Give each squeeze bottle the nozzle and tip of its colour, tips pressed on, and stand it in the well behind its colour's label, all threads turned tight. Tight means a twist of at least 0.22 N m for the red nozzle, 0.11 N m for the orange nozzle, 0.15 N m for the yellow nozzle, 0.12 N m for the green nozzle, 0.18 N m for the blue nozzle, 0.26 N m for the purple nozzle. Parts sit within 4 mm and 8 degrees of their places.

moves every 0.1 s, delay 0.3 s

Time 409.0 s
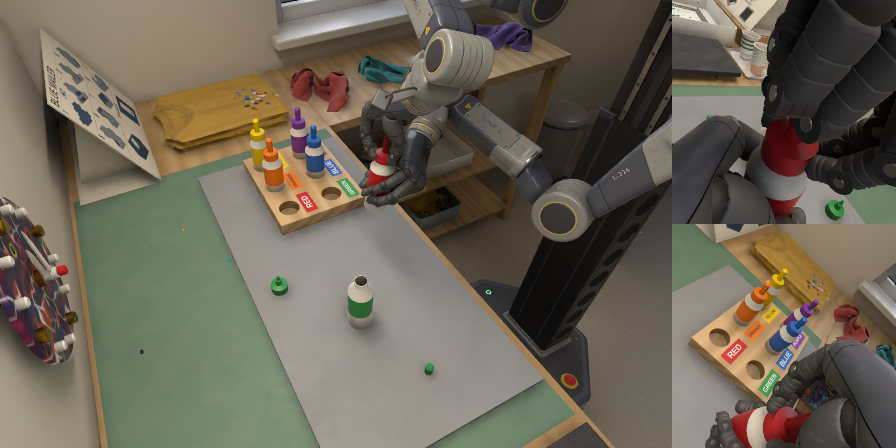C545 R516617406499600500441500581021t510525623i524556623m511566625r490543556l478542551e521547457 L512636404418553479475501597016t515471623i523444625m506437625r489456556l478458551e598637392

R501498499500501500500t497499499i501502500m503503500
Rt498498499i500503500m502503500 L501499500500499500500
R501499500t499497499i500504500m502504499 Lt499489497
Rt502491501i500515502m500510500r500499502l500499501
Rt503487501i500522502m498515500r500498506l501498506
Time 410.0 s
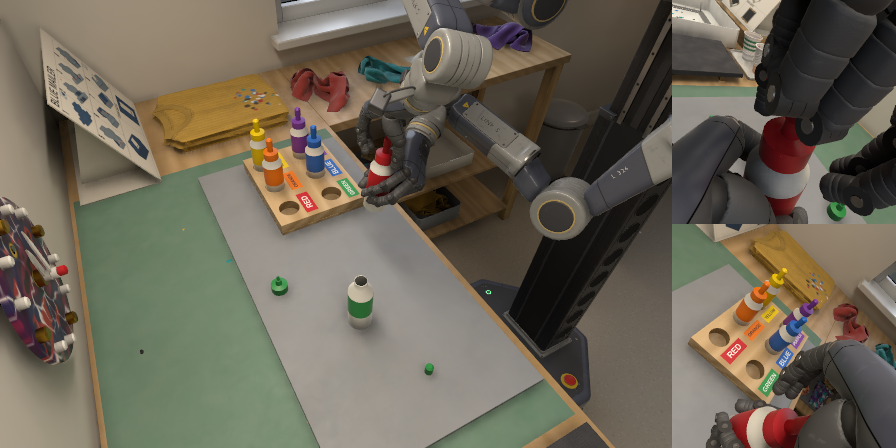C545 R516617406500600500441500581055t513511624i524579625m509582625r490541560l478540555e521547457 L512636405419554478474501597016t516472623i523444625m506437625r489456555l478458551e598637393

Rt501501500l500500501
Rl500501501
hold
hold
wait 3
R502499500
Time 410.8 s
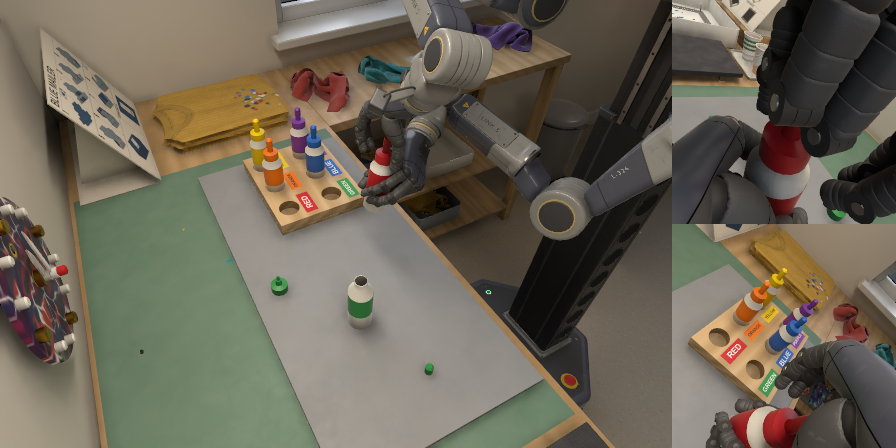C545 R516617406500600500441500581058t515511625i524583625m506584625r490540566l479539559e521547457 L512636405419554478474501597017t516472624i524443625m507437625r489456555l478458551e598637393

hold
R502499500
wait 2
R503500500 L503500500501500498500e503501505
R504500501 L504500501502500496500e503500508
R505500501 L504500501502500495500e501499507
R505499501 L503500501502500494500e500498506
R505500501 L503500501502500494500
R504500501500500499500 L504500501501500495500e500498506
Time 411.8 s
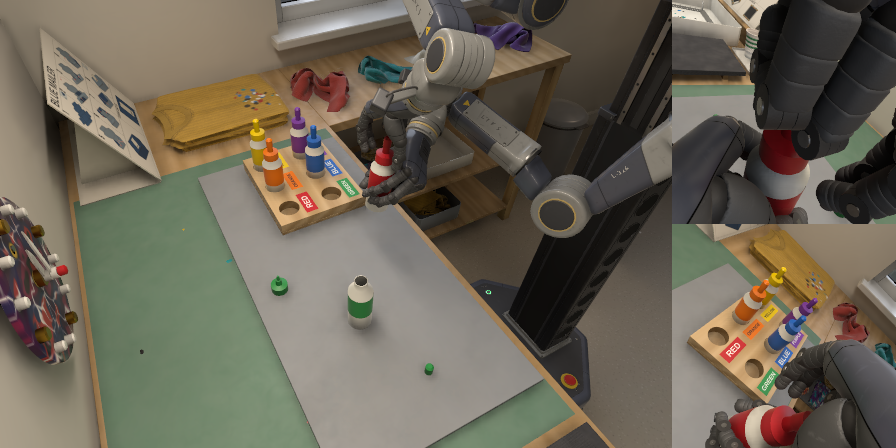C545 R517617407500600500441500581058t515511625i524583625m506584625r490540566l479539559e521547457 L512636405421558479474501597017t516472624i524443625m507437625r489456555l478458551e599637395

L503500500501500497500e501500505
hold
hold
hold
hold
